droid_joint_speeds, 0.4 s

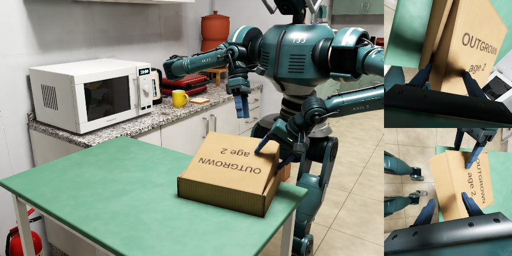R joints 73 30 -73 130 72 -88 -15, 335 -9 212, 16 32 -93, 91 31 26, 64. L joints 79 61 -101 117 97 -44 74, 393 137 115, 6 -57 -82, 43 -73 54, 76. Torso joints 488. Base. Camera 1234 627 528, -68 -66 -32, -70 71 0

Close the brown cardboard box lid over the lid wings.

[-0.15, -0.07, -0.17, -0.09, -0.26, 0.11, -0.02, 0.42, 0.00, 0.00, 0.00, 0.00, 0.00, 0.00, 0.00, 0.31, 0.000, 0.000, 0.000, 0.000]
